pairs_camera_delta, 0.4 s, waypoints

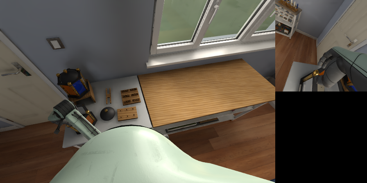R -471 205 729, 0 57 82, -97 -19 14, 36, tips 19 29 148, 31 83 150, 9 84 150, -13 48 80. Base. Camera 1667, 0 -57 -82

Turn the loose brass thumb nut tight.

position x=+1 y=+12 z=+17 grip=-1 thumb thumb_x=+0 thumb_y=+0 thumb_z=+0 index index_x=+0 index_y=+0 index_z=+0 middle middle_x=+0 middle_y=+0 middle_z=+0 ring ring_x=+0 ring_y=+0 ring_z=-1 | base forward=+0 left=+0 turn_left=+0.0
